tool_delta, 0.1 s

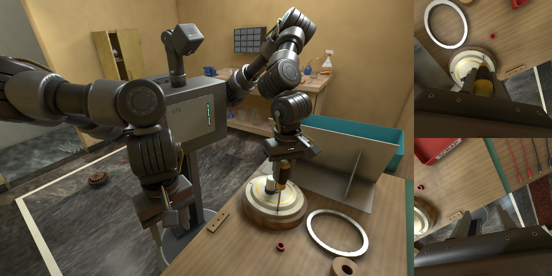R -105 386 288, 0 100 0, -83 0 -56, 56. L 195 397 468, 1 100 0, -99 0 -16, 29. Base. Camera 634, -3 48 88, 100 7 0

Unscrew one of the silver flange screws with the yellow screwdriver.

R500500500 L501499500500500566471 B500500500
